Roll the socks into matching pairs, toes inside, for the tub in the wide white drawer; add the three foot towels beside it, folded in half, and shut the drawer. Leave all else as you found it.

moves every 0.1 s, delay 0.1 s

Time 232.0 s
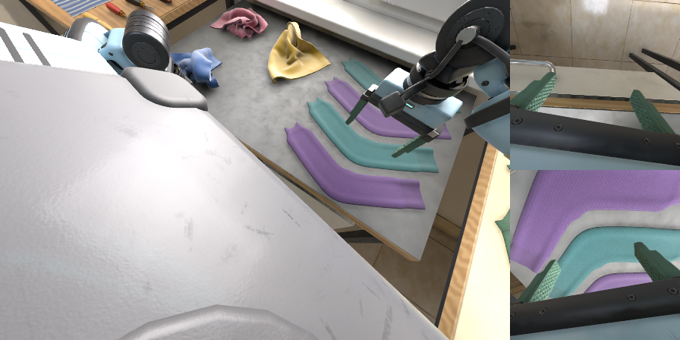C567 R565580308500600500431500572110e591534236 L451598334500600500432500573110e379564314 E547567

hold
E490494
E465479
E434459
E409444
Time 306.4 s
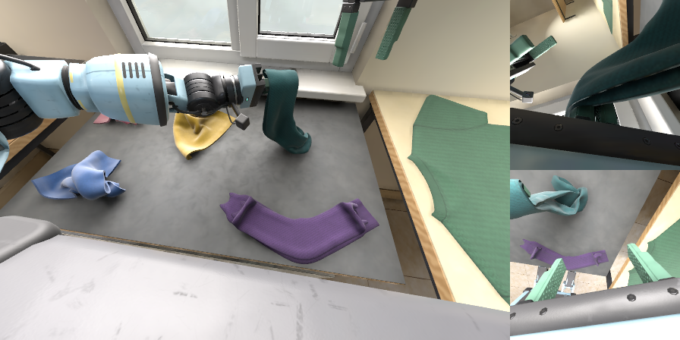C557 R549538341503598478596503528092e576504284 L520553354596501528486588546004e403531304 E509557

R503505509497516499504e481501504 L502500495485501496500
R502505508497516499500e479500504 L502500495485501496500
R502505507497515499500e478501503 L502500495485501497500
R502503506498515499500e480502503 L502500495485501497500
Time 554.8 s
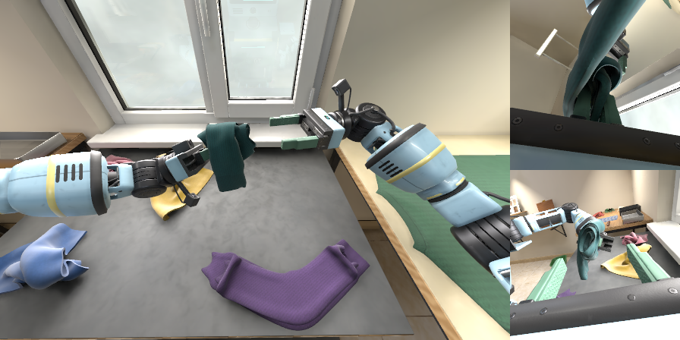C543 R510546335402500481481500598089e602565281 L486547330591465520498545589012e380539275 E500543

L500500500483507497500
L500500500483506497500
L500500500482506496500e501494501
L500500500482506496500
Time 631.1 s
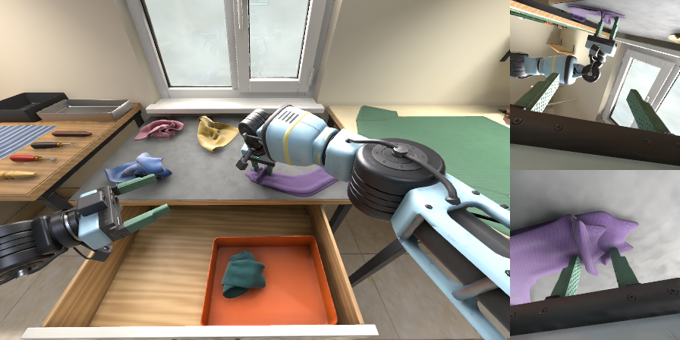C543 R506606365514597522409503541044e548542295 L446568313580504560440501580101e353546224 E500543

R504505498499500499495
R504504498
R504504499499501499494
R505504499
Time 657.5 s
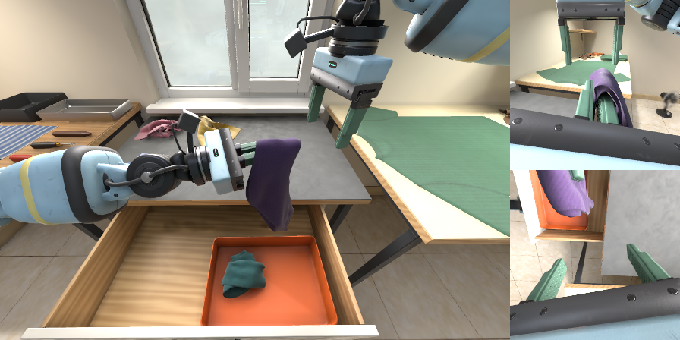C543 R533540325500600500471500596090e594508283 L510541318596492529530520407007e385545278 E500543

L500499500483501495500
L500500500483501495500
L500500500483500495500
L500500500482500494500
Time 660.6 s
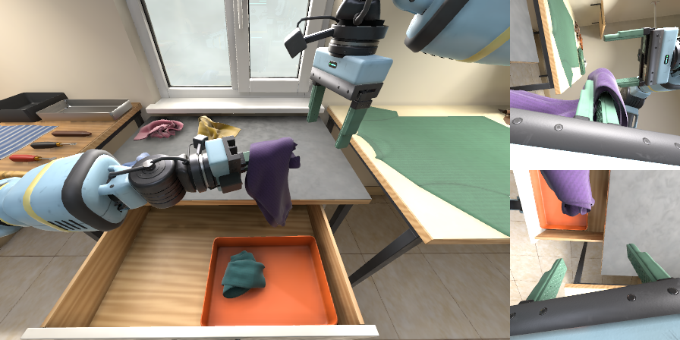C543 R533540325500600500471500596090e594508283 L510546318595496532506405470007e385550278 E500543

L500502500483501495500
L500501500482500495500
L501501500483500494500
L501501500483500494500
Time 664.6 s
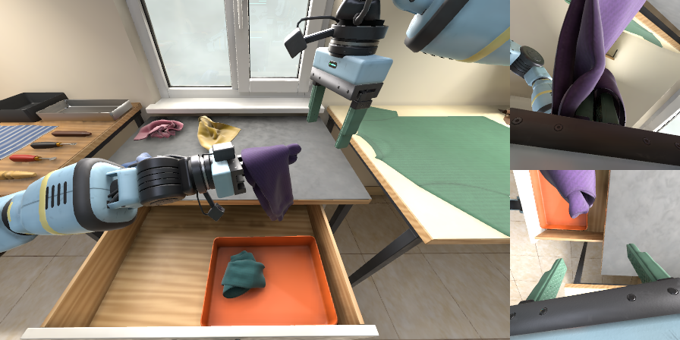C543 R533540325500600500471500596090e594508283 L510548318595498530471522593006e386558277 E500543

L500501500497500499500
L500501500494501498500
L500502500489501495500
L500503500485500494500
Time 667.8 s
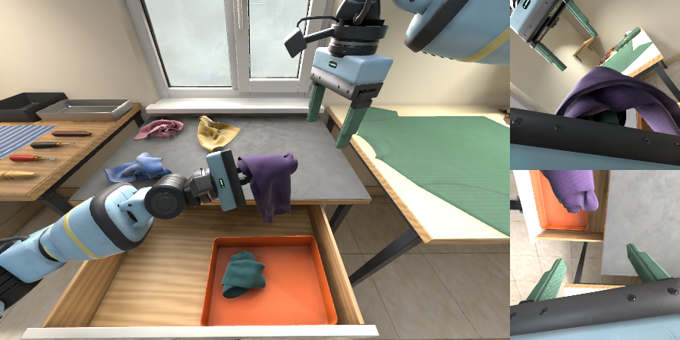C543 R533540325500600500471500596090e594508283 L509553318595488527526582449006e389577270 E500543

L500500500484503495500
L500500500484502495500
L500500500487502496500
L500500500492502498500
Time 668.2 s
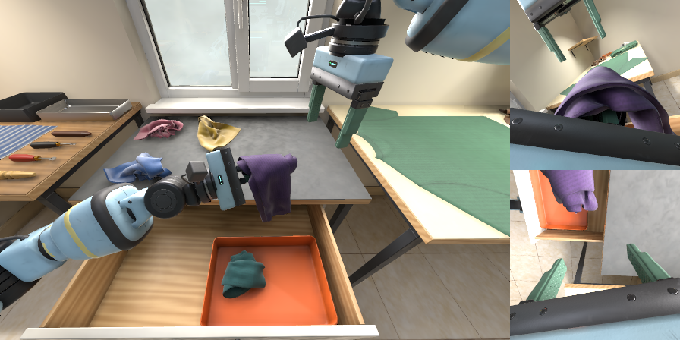C543 R533540325500600500471500596090e594508283 L509553318595487527529564429006e389576271 E500543

L500500500496501499500
hold
hold
hold
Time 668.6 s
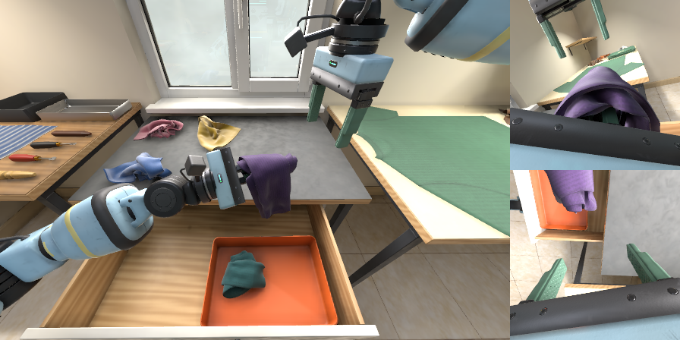C543 R533540325500600500471500596090e594508283 L509553318596487526529558424006e389577271 E500543

hold
hold
hold
hold
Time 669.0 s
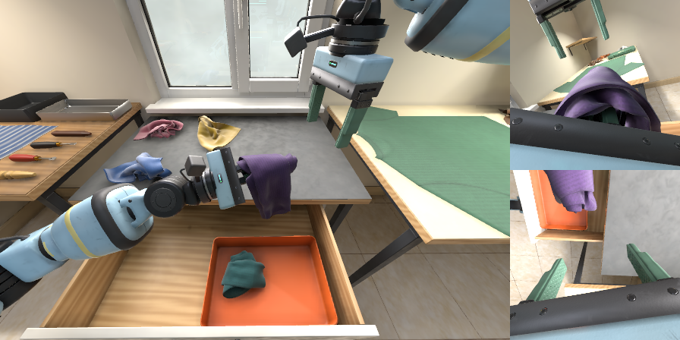C543 R533540325500600500471500596090e594508283 L509553318596487526529558424006e389577271 E500543

hold
hold
hold
L500502500497500500500
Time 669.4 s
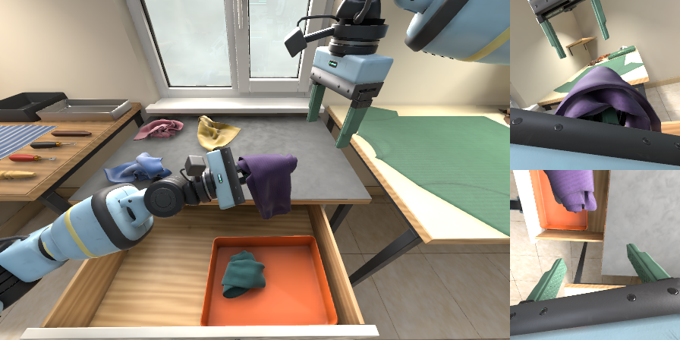C543 R533540325500600500471500596090e594508283 L509553318596487526529558424006e389577271 E500543

L499503501493500499500
L498504501489501498500
L497505501485502498500
L497506502483502498500
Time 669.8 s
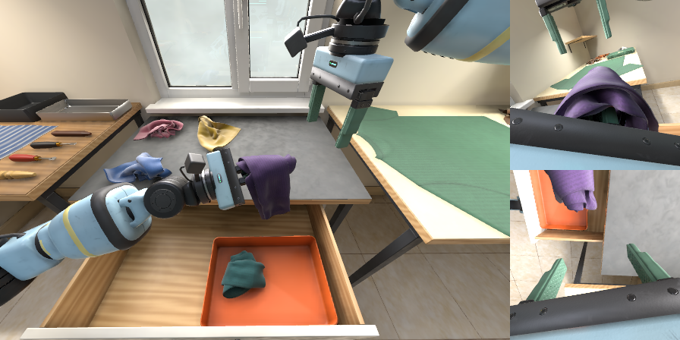C543 R533540325500600500471500596090e594508283 L509554318596488527529547417006e388574271 E500543

L498505501483502498500
L499505501483502497500
L498504501483502497500
L498504501483502497500
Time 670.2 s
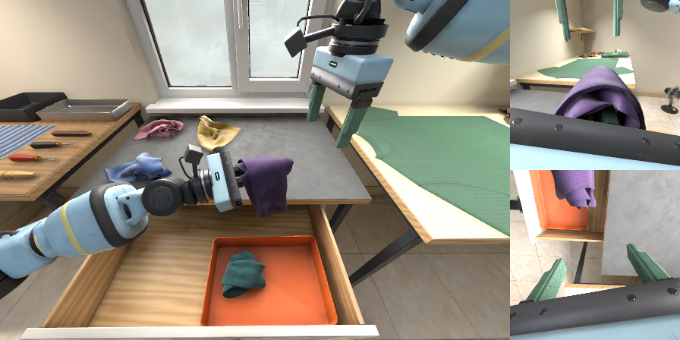C543 R533540325500600500471500596090e594508283 L508556319596491527528526408006e387573271 E500543

L499504501483501497500
L500504501483501497500
L499502500483502497500
L499503500483502497500
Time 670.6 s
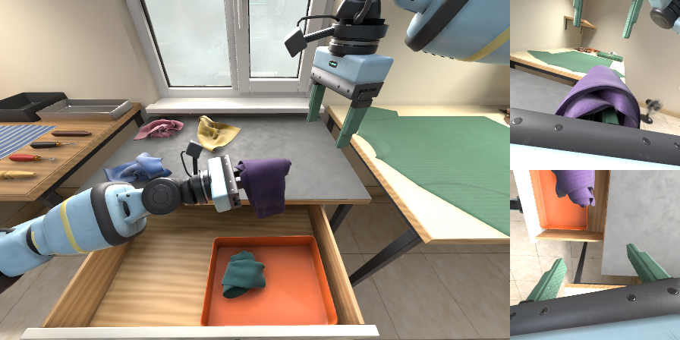C543 R533540325500600500471500596090e594508283 L508558319596494526526497404006e386570272 E500543

L499503501484501496500
L500502501484501496500
L500502500483501497500
L500502500483501497500
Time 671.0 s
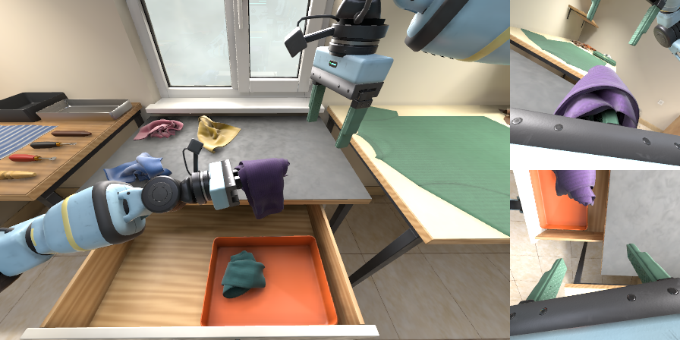C543 R533540325500600500471500596090e594508283 L507559319596494526524474406006e386570272 E500543

L500501500483501496500
L499502500483501496500
L499501500484501496500
L500501500484501496500
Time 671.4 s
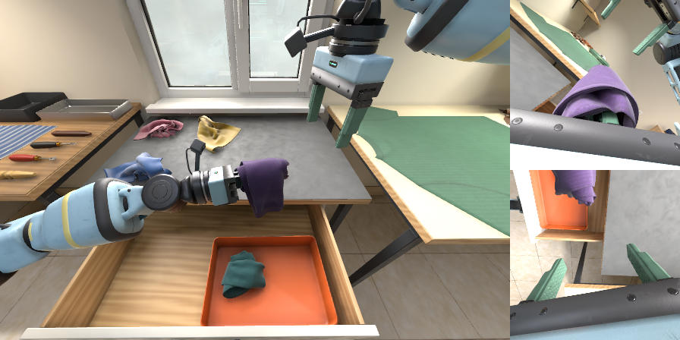C543 R533540325500600500471500596090e594508283 L507560319597496525520450416006e385568272 E500543

L500501500483501496500
L500501501483501496500
L500501501483501496500
L500501500483501497500
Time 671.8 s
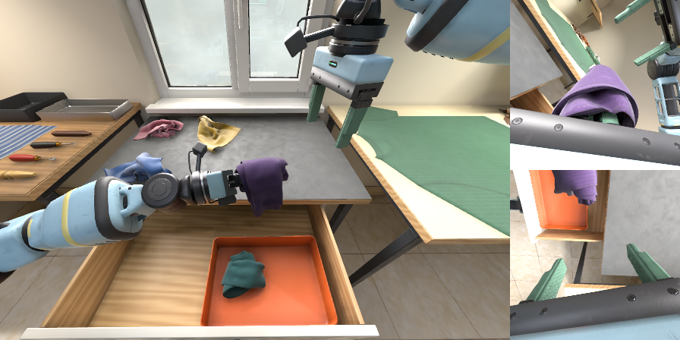C543 R533540325500600500471500596090e594508283 L507560319597496525515429431006e385567272 E500543

L500501499483501497500
L500501499484501496500
L500501500484501496500
L500501500483501496500
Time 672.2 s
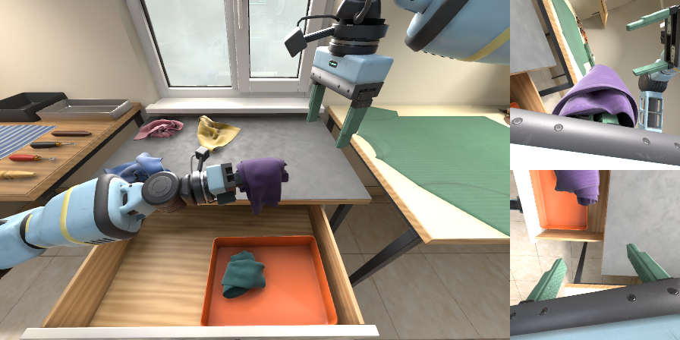C543 R533540325500600500471500596090e594508283 L507561319597497524509413451006e385566273 E500543

L500501500484501496500
L500501500488501497500
L500500500492500498500
L500500500496500499500
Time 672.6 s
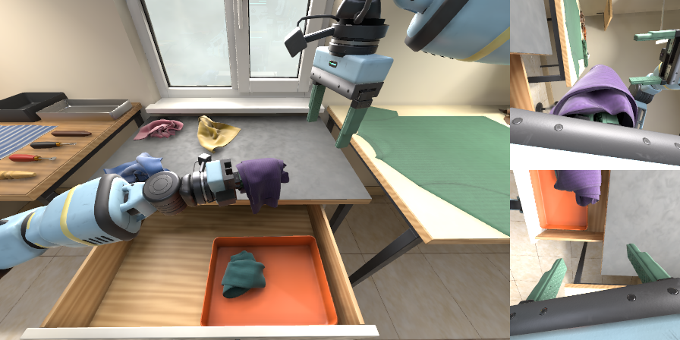C543 R533540325500600500471500596090e594508283 L507561319597496523503404472006e385565273 E500543

hold
hold
hold
R499500500
R496501499
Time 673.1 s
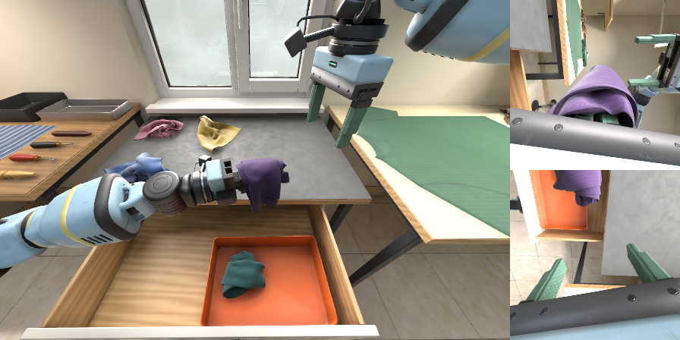C543 R533540325500600500471500596090e594508283 L507561319597496524502403475006e385565273 E500543

R491503498500501500503
R484506497
R478508496500501500500
R476509495500502500500
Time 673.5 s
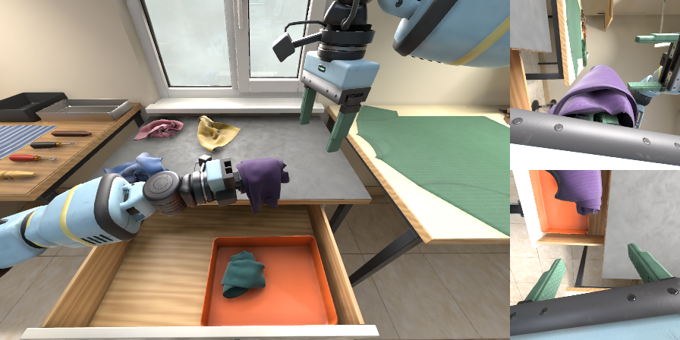C543 R526542323500600500473500596093e590508285 L507561319597496523502403475006e385565273 E500543

R476509495
R476509495501502500500
R477508495
R482506496500501500503
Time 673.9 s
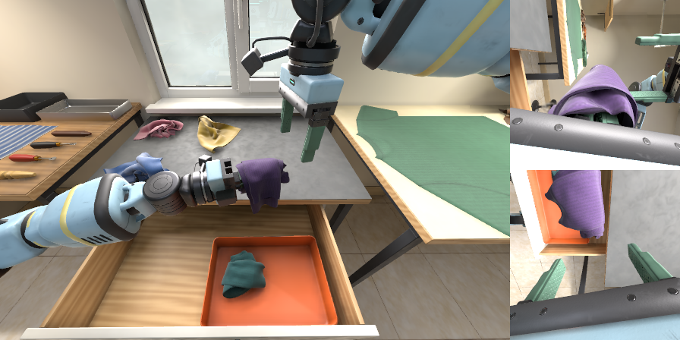C543 R516546321500600501475499597093e583509288 L507561319597496523502403475006e385565273 E500543

R488504498
R494502499
R499501500
hold
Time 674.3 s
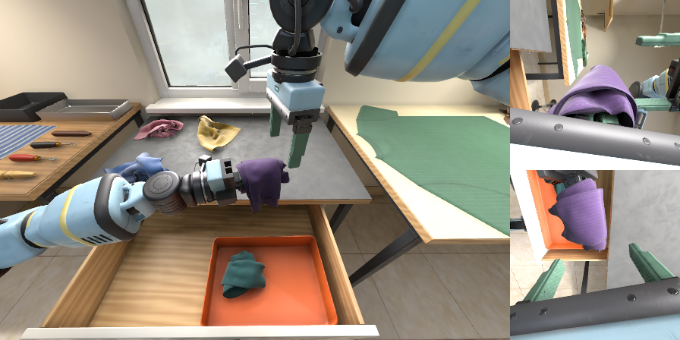C543 R512547320500600500476500597096e581509288 L507561319597496523502403475006e385565273 E500543

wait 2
R500500500500501500500
hold
R500500500500500500500
hold
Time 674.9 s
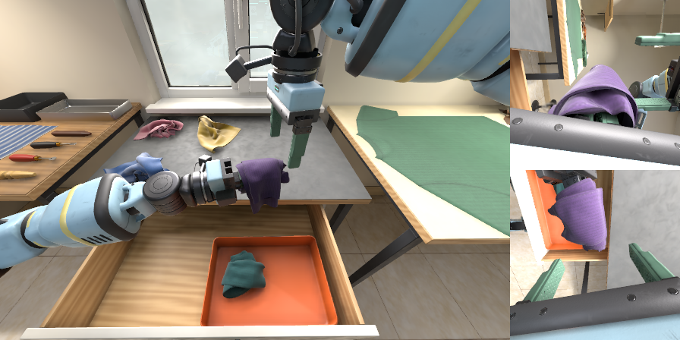C543 R512548321500600500476500597096e581509288 L507561319597496523502403475006e385565273 E500543

R500500500500500500497
R500504500
R499508499500500500495e501500500
R499515499
R499520499500500500496
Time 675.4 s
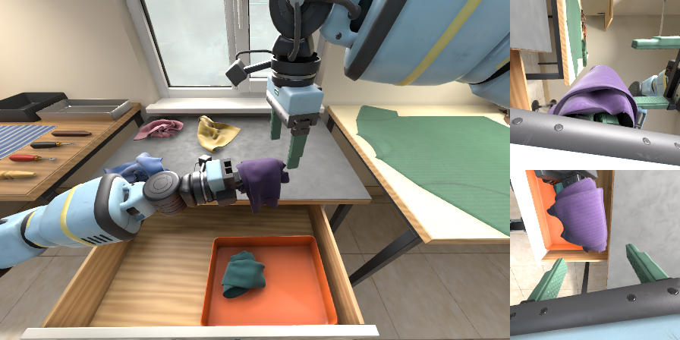C543 R512549320500600500476500597088e581510288 L507561319597496524502403475006e385565273 E500543

R500524499
R499523499500500500497
R499522500
R500522500
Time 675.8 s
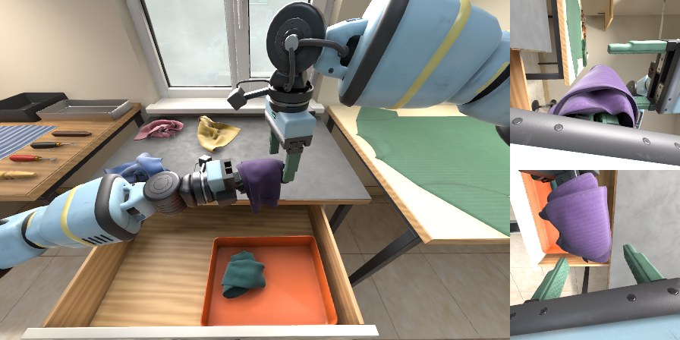C543 R512559320500600500476500597081e582514290 L507561319597496524502403475006e385565273 E500543

R500517500
R500511500
R500505499
hold
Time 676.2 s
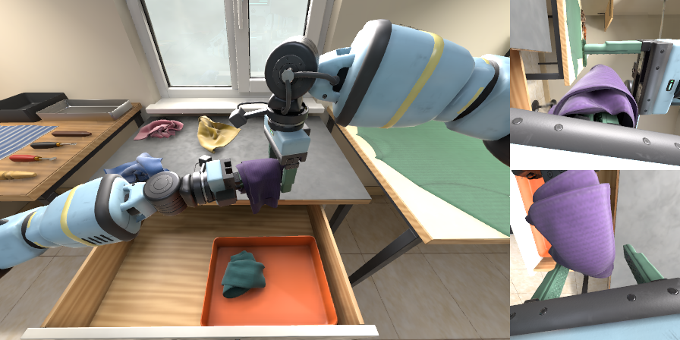C543 R512566320500600500476500597081e583518291 L507561319597496524502403475006e385565273 E500543

hold
R500500501500500500484
hold
R500500500
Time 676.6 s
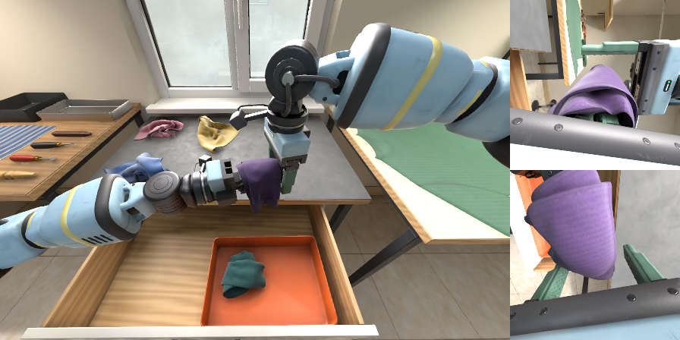C543 R512567320500600500476500597080e583518291 L507561319597496523502403475006e385565273 E500543

hold
R500500500500500500485
R500500500
hold
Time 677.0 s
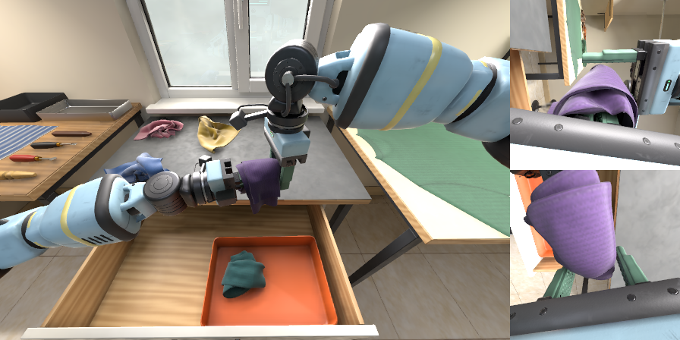C543 R512567320500600500476500597051e583518291 L507561319597496523502403475006e385565273 E500543

hold
R500500500500500500490
hold
hold
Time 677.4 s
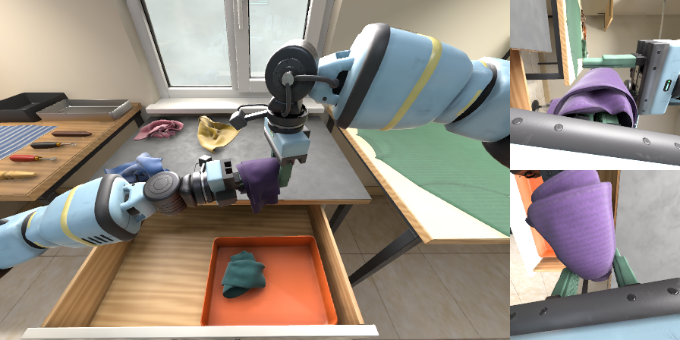C543 R512567320500600500476500597040e583518291 L507561319597496523502403475006e385565273 E500543

hold
R500500500500500500490
hold
hold
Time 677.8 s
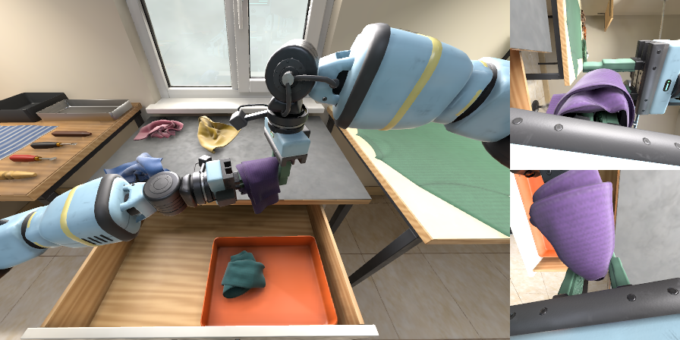C543 R512567320500600500476500597031e583518291 L507561319597496524502403475006e385565273 E500543

hold
R500500500500500500490 L500500500
hold
R499500500500500501497
hold
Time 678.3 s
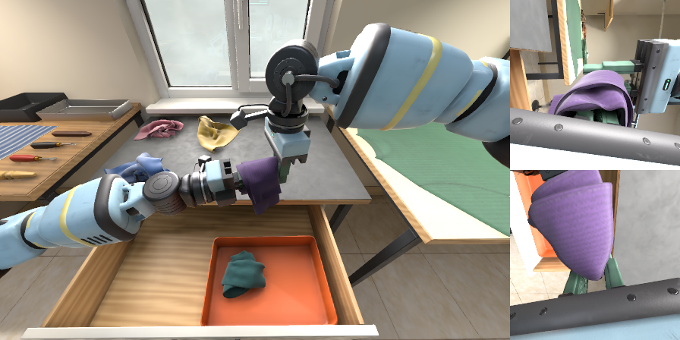C543 R512567320500600500476500597020e583518291 L507561319597496523502403475006e384565273 E500543

hold
R499500499500500500490
R499500499500500500490
R499500499500500500493
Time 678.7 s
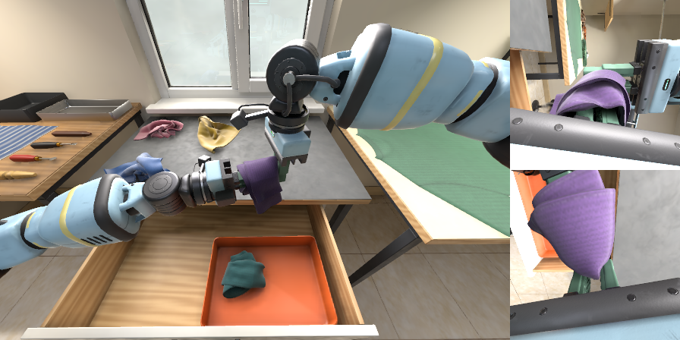C543 R512567320500600500477500597013e584519291 L507561319597496523502403475006e384565273 E500543

R499500500500500500493
R499500500500500500493
R499500499500500500495
R499500499500500500495
R499500499500499500495
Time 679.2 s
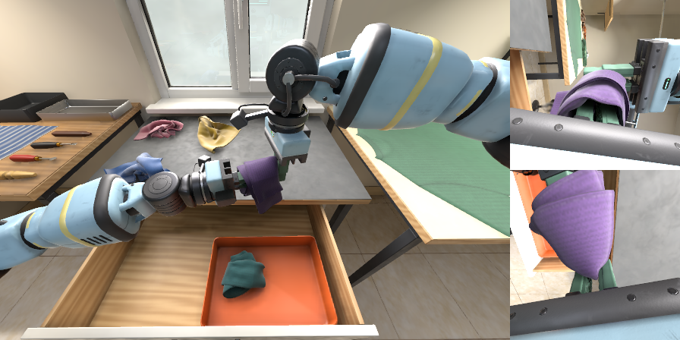C543 R512567320500600500477500597010e583518291 L507561319597496523502403475006e384566273 E500543

hold
hold
hold
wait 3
L501500501499500500507
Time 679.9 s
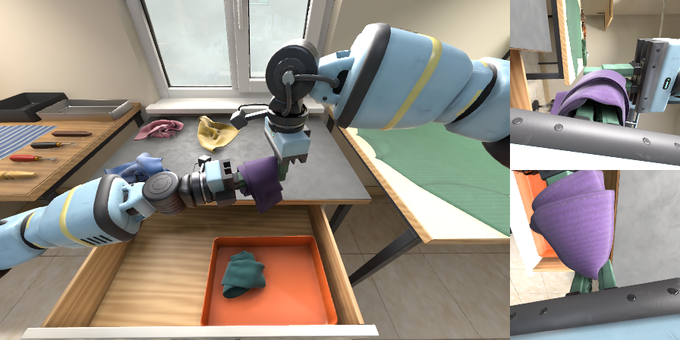C543 R512567320500600500476500597009e583519291 L507561319597496523502403475006e384566273 E500543

L500500501
L500499500
L500499500
hold
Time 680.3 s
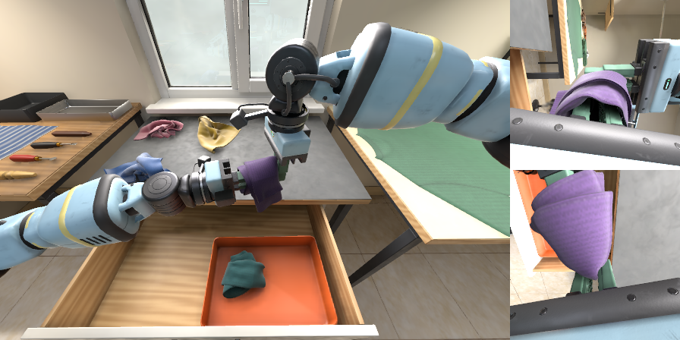C543 R512567320500600500476500597009e583518291 L506561319597497523502403476012e384565273 E500543

L500499500
hold
hold
L500500501
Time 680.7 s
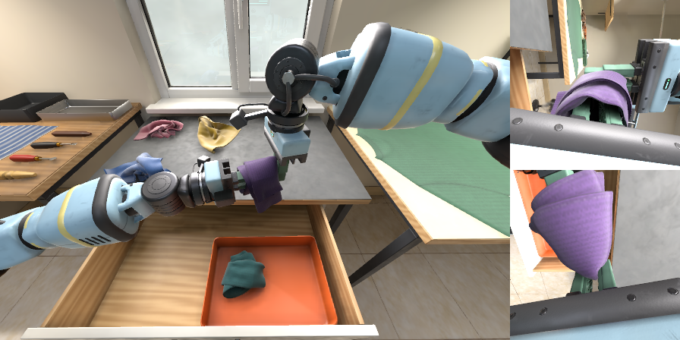C543 R512567320500600500476500597009e583518291 L506561319597497523503403476012e384565273 E500543

hold
hold
hold
L499499500
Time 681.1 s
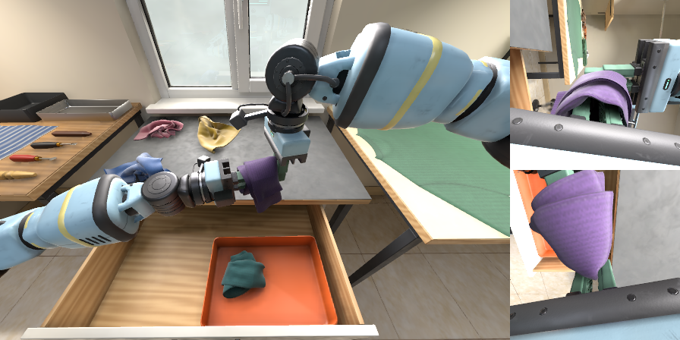C543 R512567320500600500476500597009e583518291 L506562319597497523502403476012e384565272 E500543

L498499500
L497500500
L497500499
L496500499
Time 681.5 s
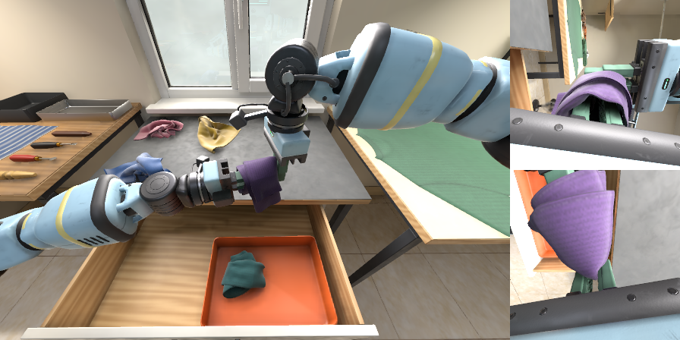C543 R512567320500600500476500597008e583518291 L505561319597497523502403476013e383565272 E500543

L496500499
L496500500
L495500500
L495500499
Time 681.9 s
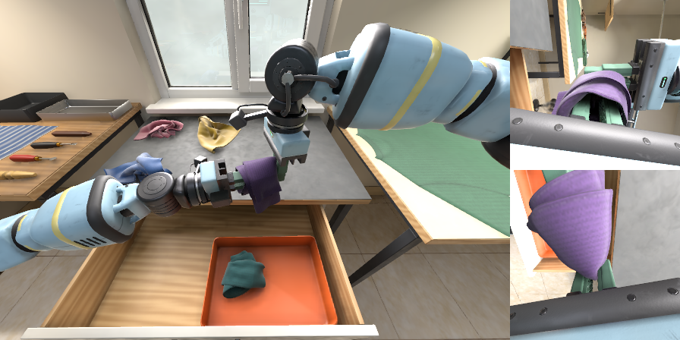C543 R512567320500600500476500597008e583519291 L504561318597497523502403476013e382565271 E500543

L496500499
L497500499
L497500499
L496500499
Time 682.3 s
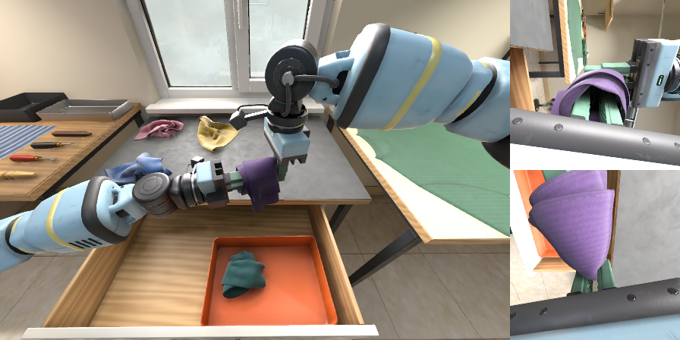C543 R512567320500600500476500597008e583518291 L502561318597497523502403476013e381565270 E500543

L496501499
L497501499
L497500500
L497499500
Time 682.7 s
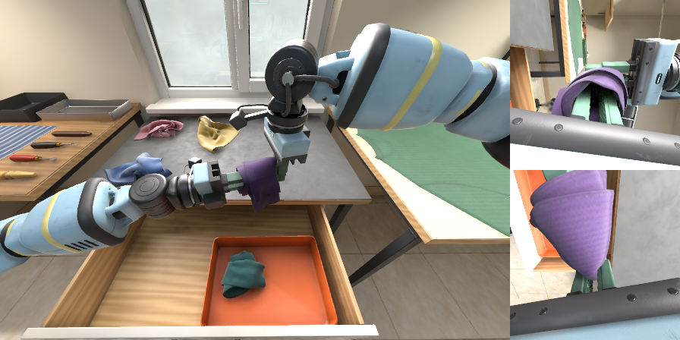C543 R512567320500600500476500597008e583519291 L501562318597497523502403476013e380566269 E500543

L496500499
hold
hold
hold
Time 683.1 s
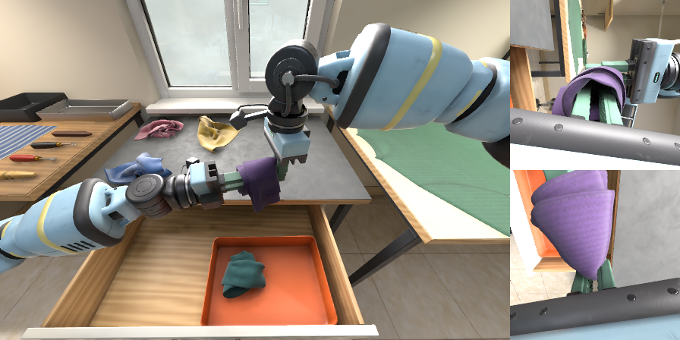C543 R512567320500600500476500597008e583519291 L500562317597497523502403476013e379566268 E500543

hold
hold
hold
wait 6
L497500499
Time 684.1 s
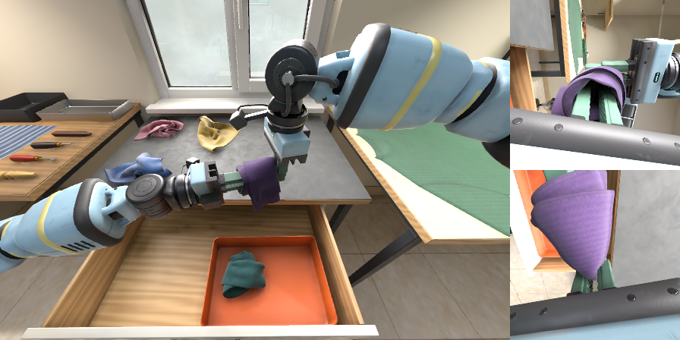C543 R512567320500600500476500597008e583519291 L500562317597497523502403476013e379566268 E500543

L494500499
L493501499
L493501498
L493501498
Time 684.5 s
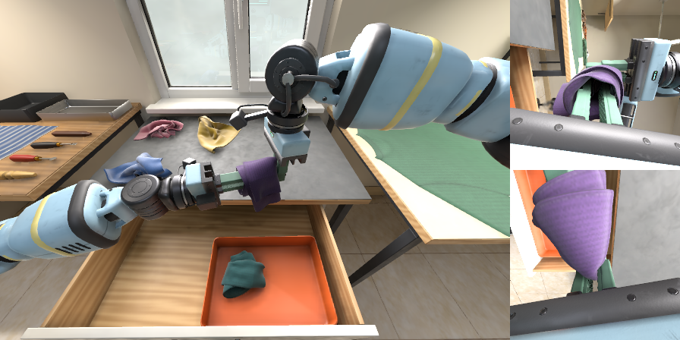C543 R512567320500600500476500597008e583519291 L497562317597497523502403476013e378566266 E500543

L493501499
L494501499
L494500498
L494500498
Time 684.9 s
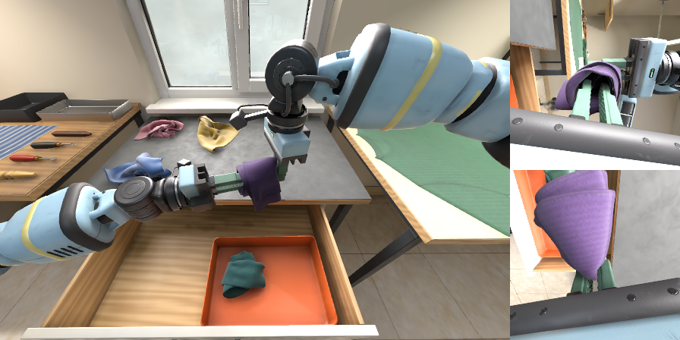C543 R512567320500600500476500597008e583518291 L495562316597497523502403476013e376566264 E500543

L493501499
L493501499
L494501498
L494500498
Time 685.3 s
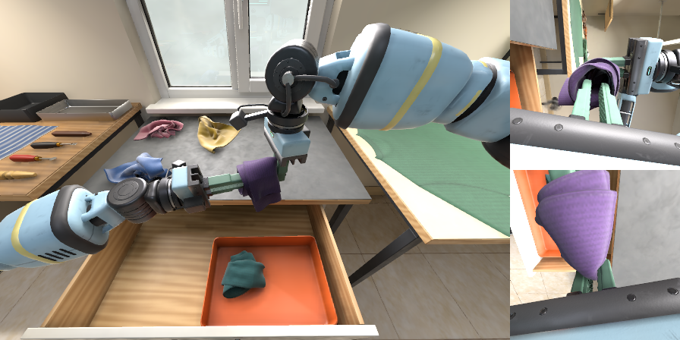C543 R512567320500600500476500597008e583519291 L491563315597497523502403476013e373567261 E500543

L493500498
L493501499
L493501499
L491501498
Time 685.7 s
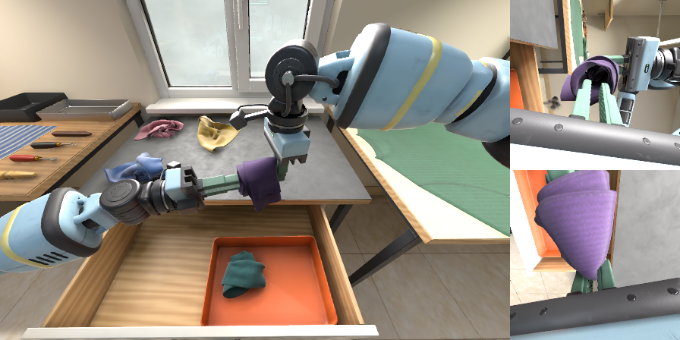C543 R512567320500600500476500597008e583519291 L489563315597497523503403476013e372567259 E500543

L488501497
L487500497
L487500497
L487501497
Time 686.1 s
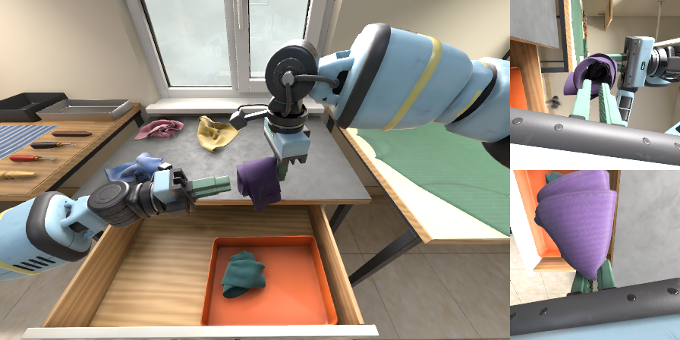C543 R512567320500600500476500597008e583519291 L483563314597497523503403476013e369567255 E500543

L488501497
L493500498
hold
L500500500
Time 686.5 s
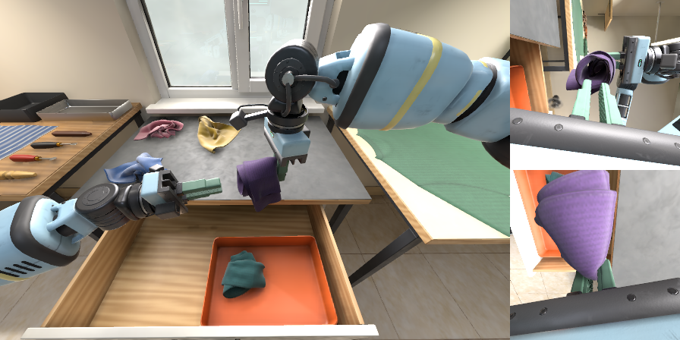C543 R512567320500600500476500597008e583519291 L479563312597497523503403476013e367566251 E500543

hold
R500501500
R503505499501502500500
R506510497503503501500
R509515496506504501500
R510520495508505501500
